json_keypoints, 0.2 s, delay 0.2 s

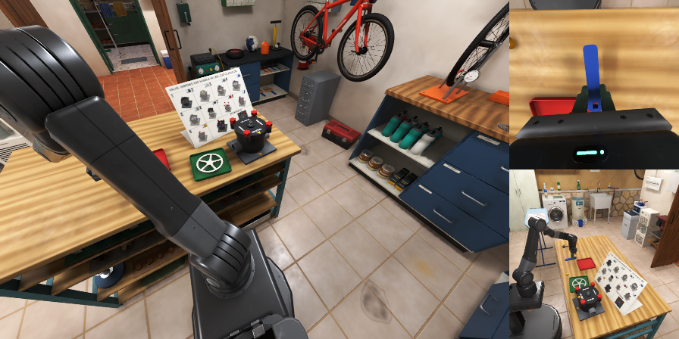R 459 297 56, -6 -2 -100, -24 97 -1, 21. Base. Camera -95 -27 586, 62 -24 -74, -36 -93 0
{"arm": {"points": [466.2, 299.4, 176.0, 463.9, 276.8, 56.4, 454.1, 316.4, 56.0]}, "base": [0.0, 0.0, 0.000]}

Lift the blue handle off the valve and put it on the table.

{"arm": {"points": [461.8, 348.5, 135.8, 456.3, 336.9, 16.0, 451.4, 356.8, 16.1]}, "base": [0.1, 0.2, 0.000]}
